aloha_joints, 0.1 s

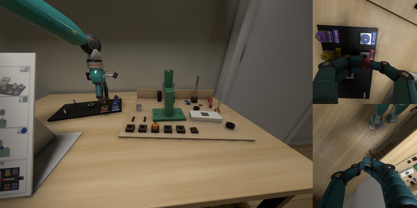R joints 98 92 -53 126 119 -102 -28, 332 -272 336, 0 1 -100, 0 100 1, 0, tips 0 -7 145, 12 3 146, -12 3 146. L joints 81 97 -98 93 -77 58 -117, 394 532 59, -1 0 -100, -59 -80 0, 13, tips 0 18 129, 12 -13 131, -12 -12 131. Torso joints 465. Base. Head 37 26. Camera 181 55 265, 72 54 -44, 60 -80 0
[1.410, 1.701, -1.706, 1.631, -1.347, 1.012, -2.050, 0.11, 0.000, 0.018, 0.129, 0.012, -0.013, 0.131, -0.012, -0.012, 0.131, 1.718, 1.599, -0.932, 2.194, 2.070, -1.777, -0.485, 0.00, 0.000, -0.007, 0.145, 0.012, 0.003, 0.146, -0.012, 0.003, 0.146, 0.465, 0.000, 0.000, 0.000, 0.644, 0.454]

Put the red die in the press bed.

[1.386, 1.684, -1.711, 1.612, -1.348, 0.984, -2.058, 0.00, 0.000, 0.012, 0.127, 0.012, -0.007, 0.127, -0.012, -0.006, 0.128, 1.717, 1.600, -0.932, 2.194, 2.070, -1.777, -0.486, 0.00, 0.000, -0.006, 0.145, 0.012, 0.002, 0.146, -0.012, 0.002, 0.146, 0.465, 0.000, 0.000, 0.000, 0.644, 0.454]
